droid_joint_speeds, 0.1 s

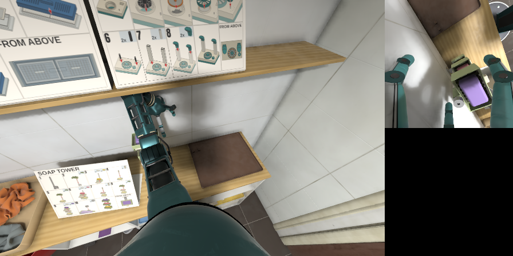R joints -27 54 72 -44 -104 -130, 609 173 1146, 2 -9 -100, -73 68 -7, 148, tips 0 -84 152, 73 42 152, -73 42 153. Torso joints 786. Base. Head 1 49. Camera 108 1 1678, 66 1 -75, 2 -100 0

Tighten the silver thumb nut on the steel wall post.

[-0.02, -0.04, -0.04, 0.01, 0.05, 0.07, 0.00, 0.000, 0.000, 0.000, 0.000, 0.000, 0.000, 0.000, 0.000, 0.000, 0.000, 0.000, 0.000, 0.00, 0.00, 0.00]
